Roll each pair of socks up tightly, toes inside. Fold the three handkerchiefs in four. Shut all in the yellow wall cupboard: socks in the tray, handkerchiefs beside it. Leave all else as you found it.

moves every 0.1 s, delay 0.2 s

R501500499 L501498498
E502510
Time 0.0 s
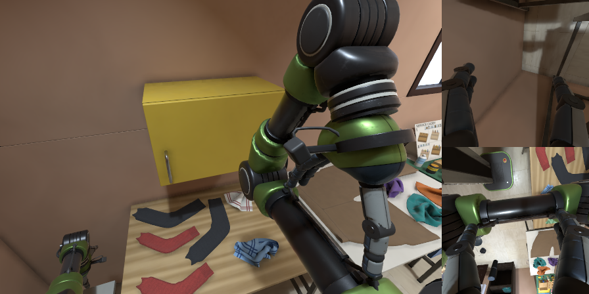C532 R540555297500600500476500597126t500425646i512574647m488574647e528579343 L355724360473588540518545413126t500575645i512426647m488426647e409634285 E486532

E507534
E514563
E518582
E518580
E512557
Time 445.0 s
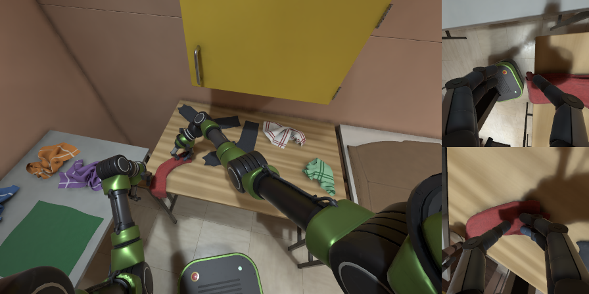C555 R452700372471595487587531538014t500484646i512515647m488515647e521626312 L416695327493598481537520591058t500538645i512463646m488463646e441658243 E491554

hold
L506498499502495500500t500498500i500501500m500501500
L513498498503490499500t500494500i500504500m500504500
L518497497505487499500t500499500i500501500m500501500
L519498497505487499500t500495500i500504500m500504500
L518499497505488499500t500498500
L516501498505491499500t500497500m500502500
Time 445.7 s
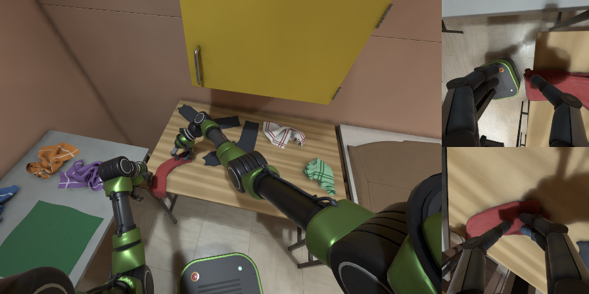C555 R452700372471595487587531538014t500484646i512515647m488515647e521626312 L419695327495598483530518594053t500535645i512465647m488465646e442659240 E491554

L516503498505493499500t500493499i500506499m500506499
L514504498505494499500t500498500i500501500m500501500
L511505498t500494499i500505499m500505499
L506506499t500502501i500500501m500500501
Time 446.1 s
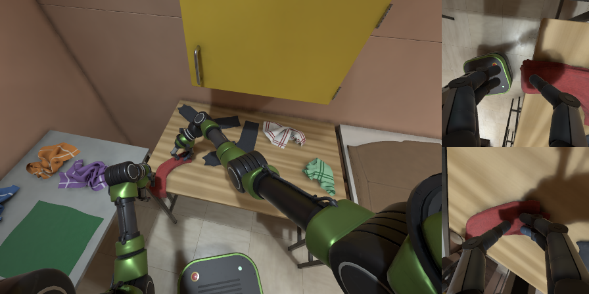C555 R452700372471595487587531538014t500484646i512515647m488515647e521626312 L425695327498599488518512598046t500531645i512469646m488468646e444659235 E491554

L503506499
L502507499
Rm500503501 L501506499
L501506499
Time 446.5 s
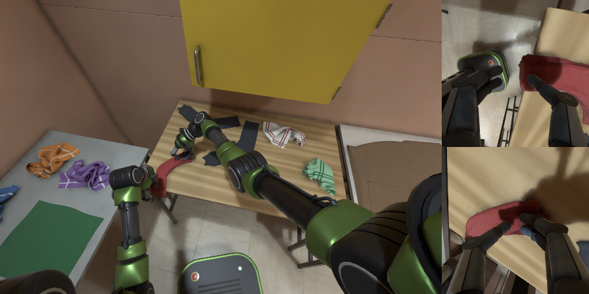C555 R452700372471595487587531538014t500484646i512515647m488515647e521626313 L427697327499600491515509598043t500530645i512470647m488470647e445659232 E491554

hold
hold
hold
hold
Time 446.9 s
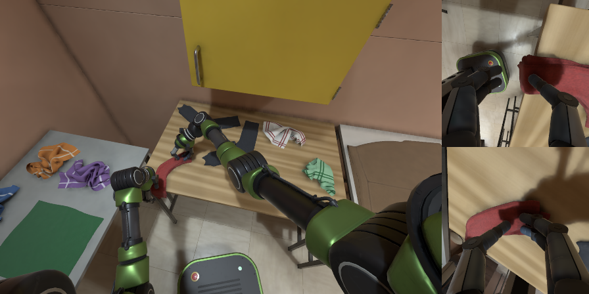C555 R452700372471595487587531538014t500484646i512515647m488515647e521626313 L427699326499600491515509598044t500531646i512470647m488470647e445659231 E491554

R502486495
R503474491
R504468483501501503500
R505471475503503506500i500498499m500498499
R507477462504505511500i500496499 L501500499
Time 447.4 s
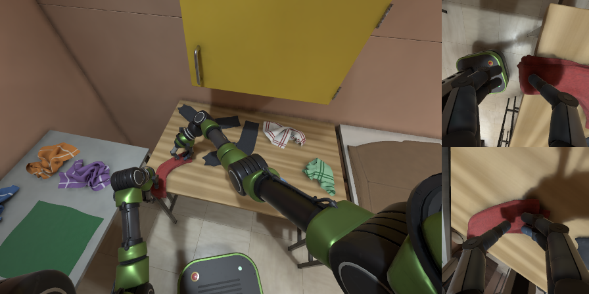C555 R453696373472595487587531539017t500484646i512519648m488517647e523628312 L428699328499600491515509599044t500531646i512470647m488470647e446658233 E491554

R507481451504506514500
R508485441504507516500i500497499
R507488435505508517500
R507491435505508518500
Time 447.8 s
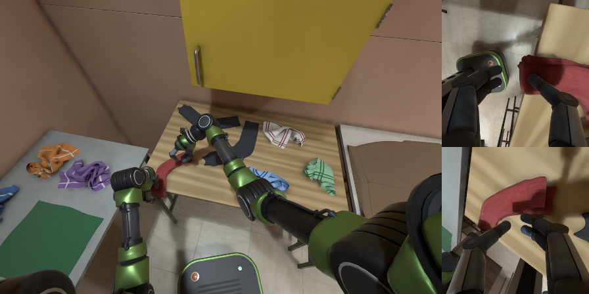C555 R454687363462592492585538536015t500484646i512516647m488516647e531643297 L428699328499600491515509599044t500531646i512470647m488470647e446658233 E491554

R505494438505509518500
R504498444506509520500
R503502450506510521500
R503504455506510522500 Lt500501500
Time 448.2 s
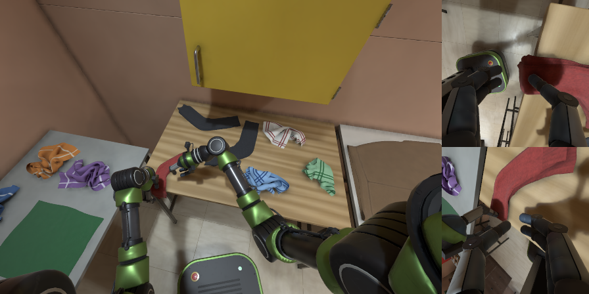C555 R455684341445584502580552531014t500484646i512515647m488516646e542656270 L427699326499600491515509598044t500531646i512470647m488470647e445659231 E491554

R502506459507510522500 Lt500501499
R501508463507510521500
R500510467507510521500
R499512472506510521500
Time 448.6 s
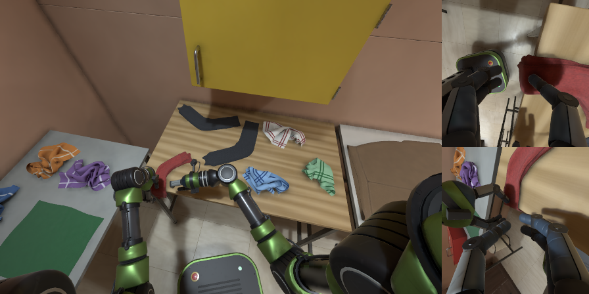C555 R455685326428568514569567527014t500484646i512515647m488516646e553659249 L427699327499600491515509598044t500531645i512470647m488470647e445659232 E491554

R498513476506510521500
R497515481506510520500 Lt500500501
R496518484506510519500
R495521487506510518500
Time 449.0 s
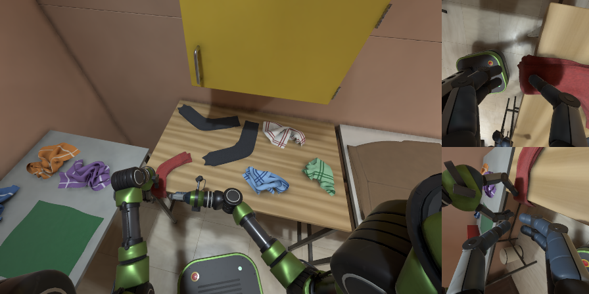C555 R454688316416548527554580526014t500484646i512515647m488516646e561658238 L427699327499600491515509598045t500532645i512470647m488470647e445659232 E491554

R494523489505509517500
R494523492505509516500
R494522495505508514500
R496515498504506510500
